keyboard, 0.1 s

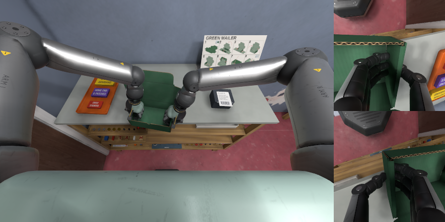R 26 596 315, -22 98 4, -96 -22 20, 9, tips 0 -14 143, 23 13 145, 0 13 145, -23 13 144. L -197 607 370, -24 97 6, -94 -25 21, 4, tips 0 15 145, 23 -7 143, 0 -7 143, -23 -6 143. Base. Head 0 57. Camera 1466, 0 84 54, 100 0 0

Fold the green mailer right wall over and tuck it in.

R> a1 f2 k1 l4 x9 thumb 0 1 0 L> x4
